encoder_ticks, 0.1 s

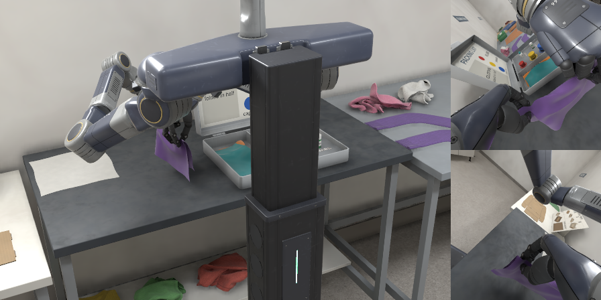R joints 14 53 -66 106 65 -82 -12, 341 88 165, 0 1 -100, 1 100 1, 0, tips 14 42 122, 24 54 126, 6 56 123, -10 43 56, -22 42 51. L joints 33 62 -59 80 85 -90 -53, 501 90 164, 0 0 -100, 2 100 0, 0, tips 15 -45 122, 23 -57 125, 6 -58 123, -11 -43 56, -22 -42 51. Torso joints 635. Base. Camera -1145 629 924, 81 -38 -45, -44 -90 -3
2202,2653,1294,3256,2784,1116,1914,0,14,42,122,24,54,126,6,56,123,-10,43,56,-22,42,51,2418,2750,1375,2953,3015,1029,1445,0,15,-45,122,23,-57,125,6,-58,123,-11,-43,56,-22,-42,51,635,0,0,2048

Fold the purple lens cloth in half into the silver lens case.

2220,2641,1287,3293,2782,1101,1926,0,17,54,118,22,44,122,6,51,121,-10,43,56,-21,42,51,2427,2735,1370,2999,3005,1030,1480,1,17,-55,118,22,-48,122,6,-55,122,-11,-43,56,-21,-41,51,636,0,0,2048
